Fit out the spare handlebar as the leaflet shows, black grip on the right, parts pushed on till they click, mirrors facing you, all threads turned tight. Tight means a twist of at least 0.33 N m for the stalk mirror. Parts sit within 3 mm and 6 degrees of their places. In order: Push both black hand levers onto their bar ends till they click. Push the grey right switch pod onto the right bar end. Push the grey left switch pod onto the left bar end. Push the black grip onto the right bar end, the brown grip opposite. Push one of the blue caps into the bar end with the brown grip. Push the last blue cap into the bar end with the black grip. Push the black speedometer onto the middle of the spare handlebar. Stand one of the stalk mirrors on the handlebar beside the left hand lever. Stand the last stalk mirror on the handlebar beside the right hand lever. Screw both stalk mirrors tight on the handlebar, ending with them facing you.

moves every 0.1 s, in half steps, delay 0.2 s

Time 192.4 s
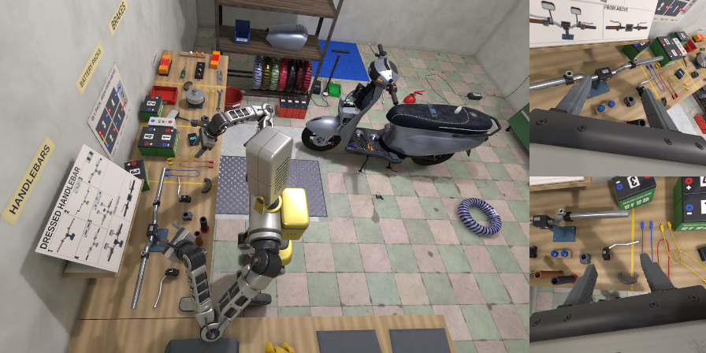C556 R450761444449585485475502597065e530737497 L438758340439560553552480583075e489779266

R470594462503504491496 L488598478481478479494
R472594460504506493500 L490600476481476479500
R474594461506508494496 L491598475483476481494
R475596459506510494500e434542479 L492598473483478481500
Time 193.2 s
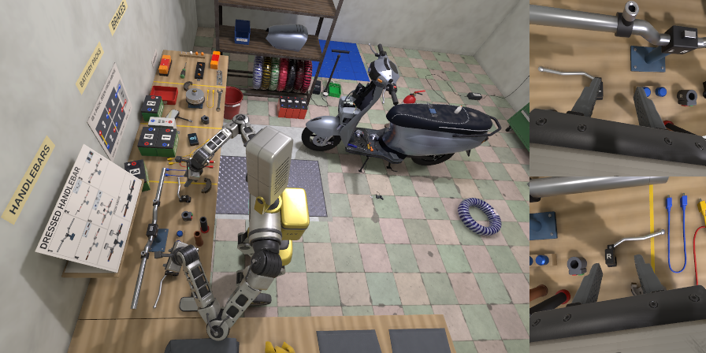C556 R437803427459591494485499599049e502754489 L434803329452587512514494599051e495787268

R482572469504506496500 L495576476487484485500e496496502
R490540482 L495542485493490493500e497498500
R497512494 L500512497499496499500
hold
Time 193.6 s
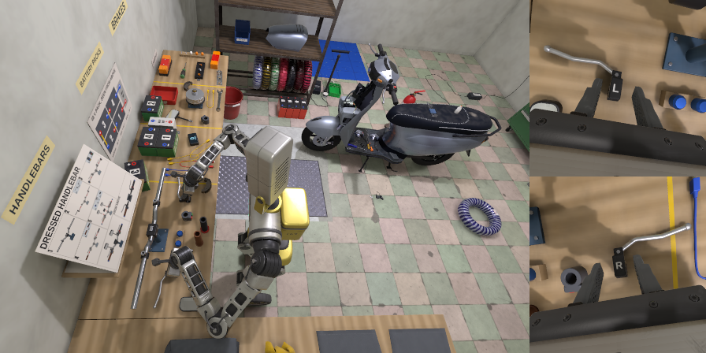C556 R433818420462592498489497599046e494763482 L433819324461592498502502600046e496788269

hold
hold
hold
R490528502500506500500 L489528500500498500500
R480556503500510500500 L479554502500496500500
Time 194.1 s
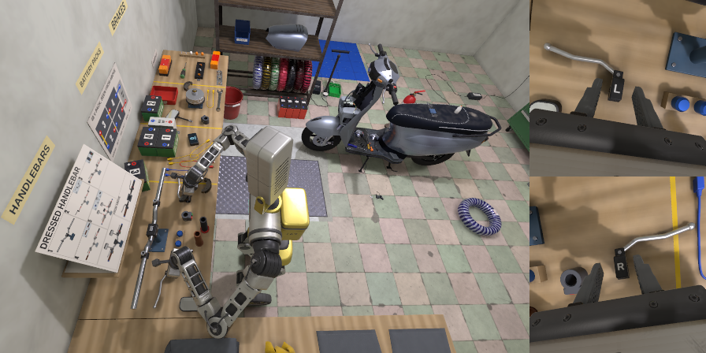C556 R433818420461592498489498599046e494763482 L433818324461592498501502600046e495788269

R479562502 L477562500
R480550500 L480552500500498500500
R489530500 L489528500
L496508499500500500500
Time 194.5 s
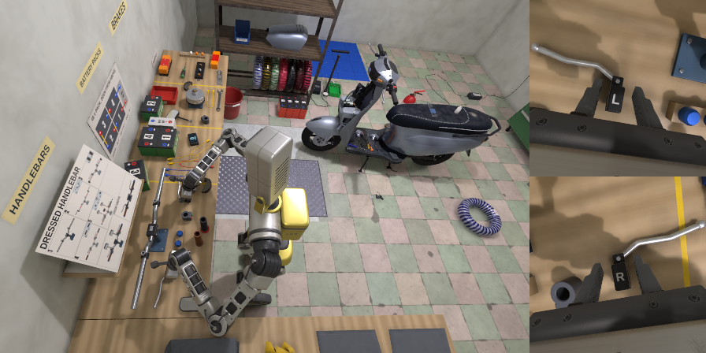C556 R429829421461592500494498600046e492769478 L429829324461592497499502600046e496791271

hold
L500500500
R500500500500500500460 L500500500500500500460
R500500500500500500460 L500500500500500500460
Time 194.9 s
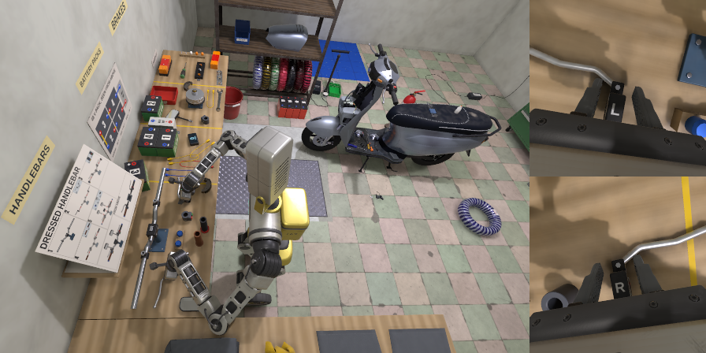C556 R428831421461592500493498600046e492769478 L428831324461592497499503600046e496791272

R500500500500500500463 L500500500500500500466
hold
R501496499 L500496500
R501480499 L500480500
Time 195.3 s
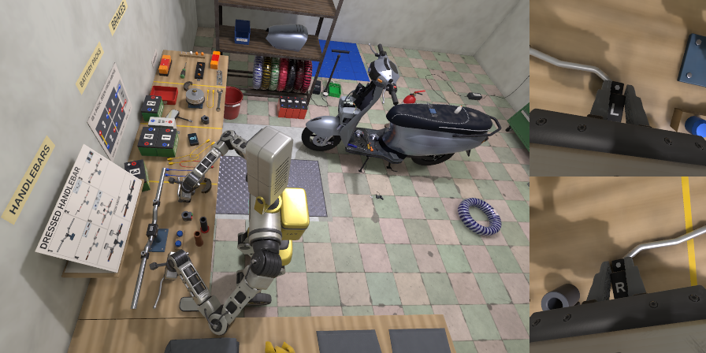C556 R428831421461592500494498600022e492769478 L428831324461592497499503600021e496791272

R500462500 L500462500
R499454501 L500454500
R499454501 L500456500
R500472500 L500472500
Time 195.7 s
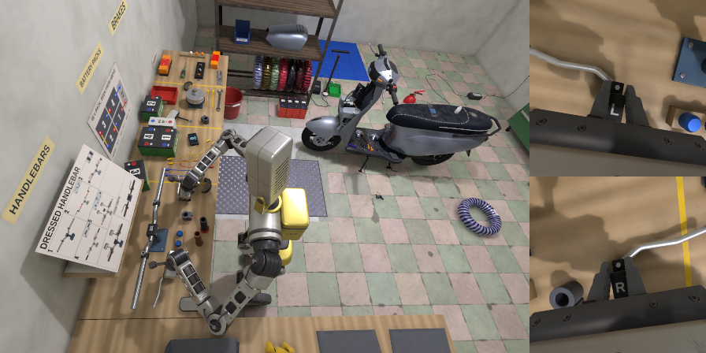C556 R428825420461592499493498600022e492767479 L428825324461592497499502600021e495790271

R500490500
hold
hold
R500482523 L498478473499502501500
R501462545500502503500 L495458442497502503500
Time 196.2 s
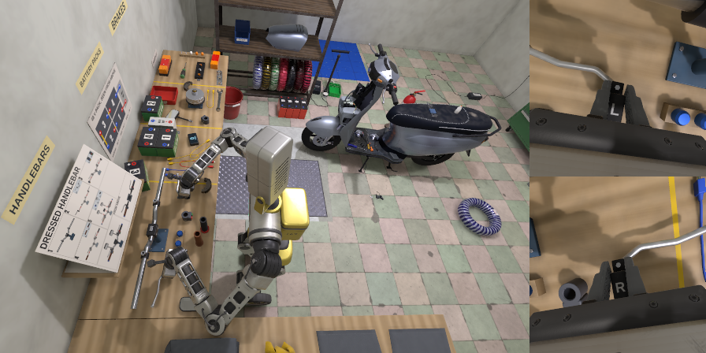C556 R428821421461592500493498600022e492765480 L428821324461592497499502600021e493789271

R501448562500502506500e538456539 L491444425499502504500
R501444568500502506500 L491440420499504504500
R500442572500502506500 L491436417497504506500
R500442572500500506500 L491436417497502506500
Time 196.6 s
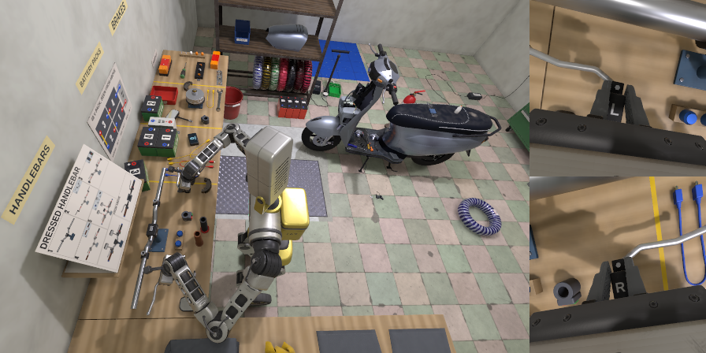C556 R428813431459591500495498600022e499757487 L427812311459591497501503600021e497781261

R497442572499500504500 L491438417497504506500
R492444569500502506500 L490438415497504506500
R469450561500502508500 L490438415497502506500
R446460551499502510500 L486442417497502506500
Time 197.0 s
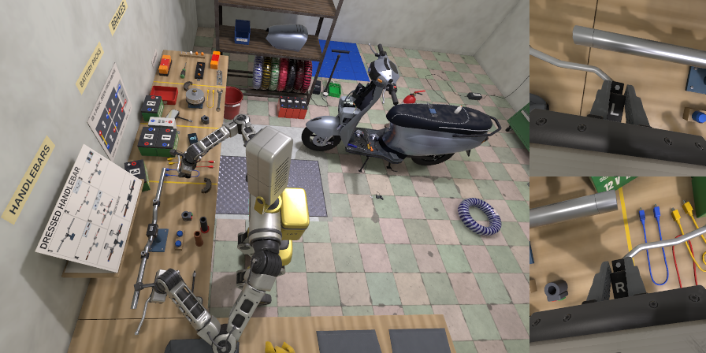C556 R428800447455589499495498600022e510749493 L425798293455589497504505600021e503771250

R424478530499502510500 L460462426500500508500
R413494510499502510500 L434486439504496510500
R407500499500504508500 L414514462506492511500
R412502493500504508500 L413532486506492511500
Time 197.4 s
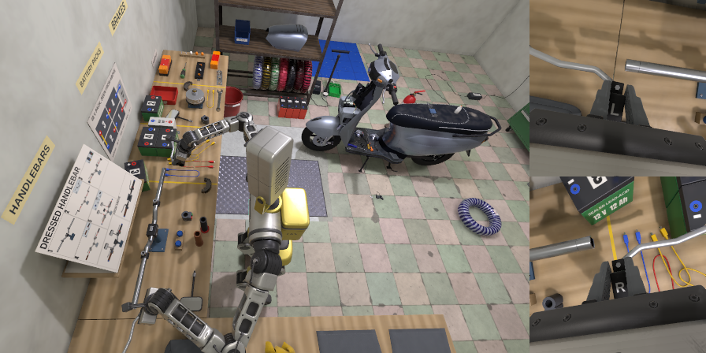C556 R415793456449586499497499600022e504751491 L418788276450587498504505600021e505766247

R443502479e456508474 L438528513504494507500
R478500468500500503500 L468514530502496504500
R497498475500500503500 L489504526
L497502511
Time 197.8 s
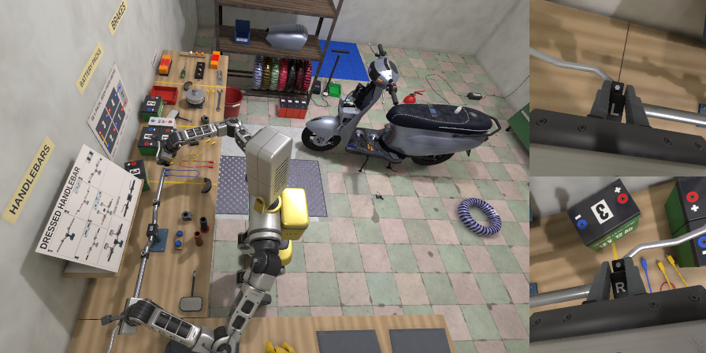C556 R399794453445584500499500600022e494753485 L403793274446584499499501600021e497770254

hold
hold
R500500497499500499500 L500498506503500500500
R501500493500500497500 L500498511
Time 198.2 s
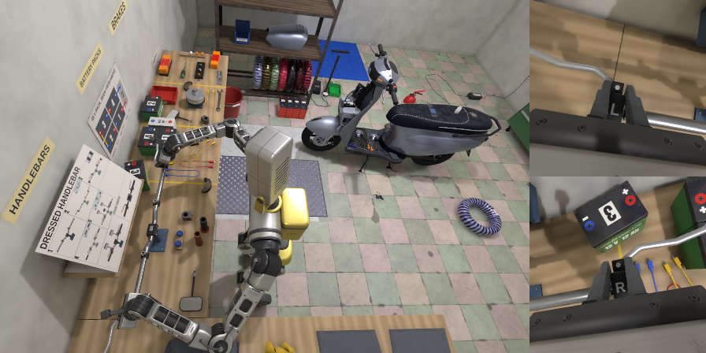C556 R399794451445583500499500600022e494754485 L402794276445584498499501600021e496771254

R501498484 L500500517
R502498477 L499500521
R501498484 L500498514
R501500493 L500498506
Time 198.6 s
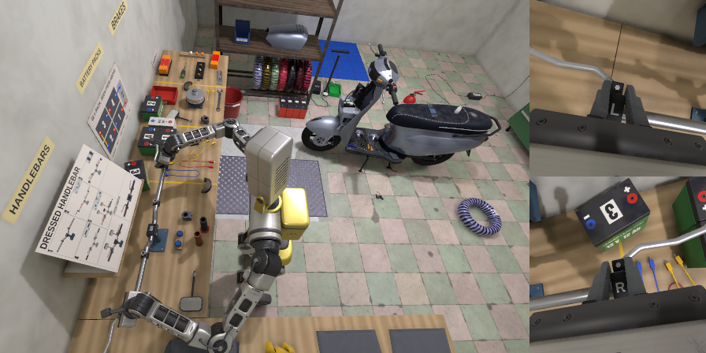C556 R399794449446584500499499600022e492754484 L402794279445584499499500600021e495771255

hold
hold
R501500473 L501500525
R502500449 L500500552
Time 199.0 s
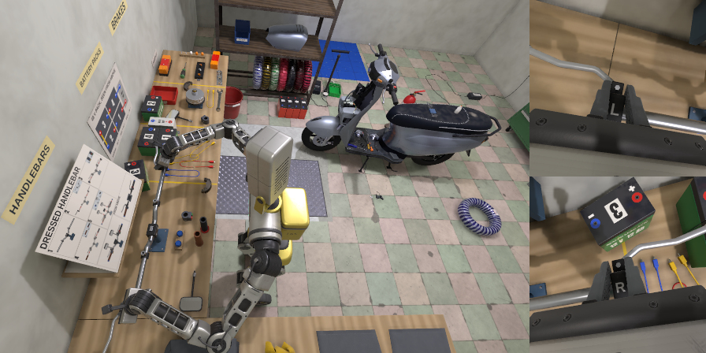C556 R399794447446584499498500600022e492754483 L402794281445584499499500600021e495771256

R502498438 L500498561
R503498436 L498498562
R503498436 L498498562
R503500436 L500498564
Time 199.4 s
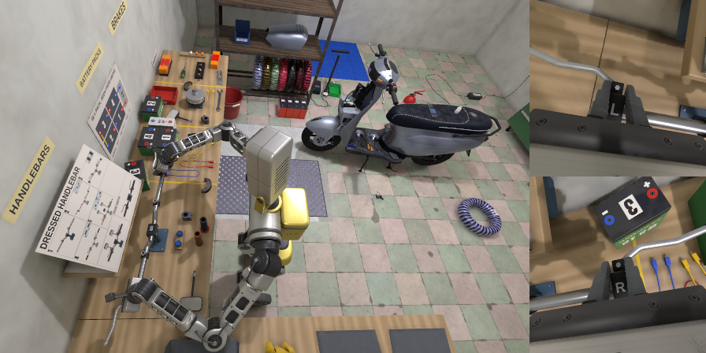C556 R400794435446584500499500600022e486756479 L401794293445584499498500600021e491773260

R502500438499500499500 L500498561e475516534
R502500438 L500498561
R503498439 L500498561
R503498439 L500498561
